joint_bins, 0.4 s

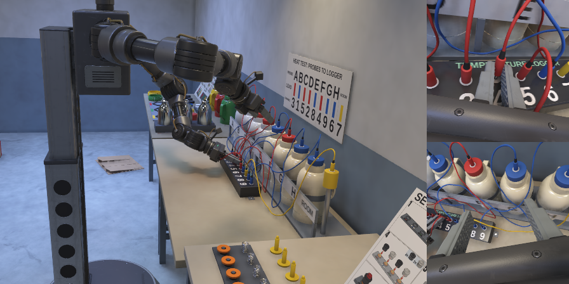R joints 89 60 -98 124 -38 -34 114, 577 -266 1107, 70 30 -65, 39 -92 0, 70. L joints 48 15 -121 74 46 -43 73, 589 51 824, 87 -30 -38, -32 -95 3, 11. Torso joints 858. Base. Camera 119 -1598 1460, 20 93 -31, 98 -20 5

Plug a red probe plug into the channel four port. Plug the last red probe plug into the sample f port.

128 128 128 128 128 128 128 163 128 128 128 129 129 128 127 1 128 128 128 128
